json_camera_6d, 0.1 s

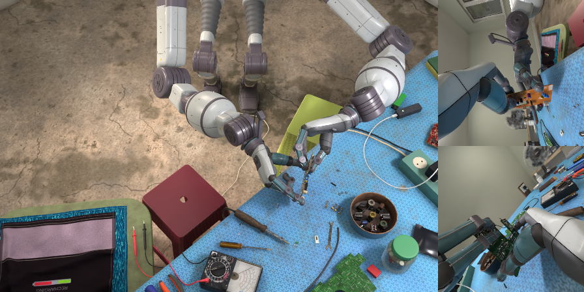R 246 104 1518, 94 35 0, -28 76 -59, 81, tips 22 -12 152, 21 124 154, 9 54 93. L 252 53 1474, -29 93 -22, 95 31 8, 0, tips 22 -47 153, 29 -63 154, 6 -68 154. Camera 1397, 0 -56 -83
{"right": {"position": [0.246, 0.104, 1.518], "rotation": [0.205, -0.549, -0.810, -0.285, 0.759, -0.586], "gripper": 0.081, "thumb": [0.022, -0.012, 0.152], "index": [0.021, 0.124, 0.154], "middle": [0.009, 0.054, 0.093]}, "left": {"position": [0.252, 0.053, 1.474], "rotation": [-0.145, 0.188, 0.971, 0.947, 0.311, 0.081], "gripper": 0.000, "thumb": [0.022, -0.047, 0.153], "index": [0.029, -0.063, 0.154], "middle": [0.006, -0.068, 0.154]}}

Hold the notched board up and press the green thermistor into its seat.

{"right": {"position": [0.246, 0.104, 1.518], "rotation": [0.205, -0.549, -0.810, -0.284, 0.759, -0.586], "gripper": 0.064, "thumb": [0.021, -0.005, 0.154], "index": [0.021, 0.117, 0.155], "middle": [0.009, 0.054, 0.093]}, "left": {"position": [0.252, 0.053, 1.474], "rotation": [-0.145, 0.188, 0.971, 0.947, 0.311, 0.081], "gripper": 0.000, "thumb": [0.024, -0.062, 0.147], "index": [0.029, -0.052, 0.149], "middle": [0.006, -0.063, 0.152]}}
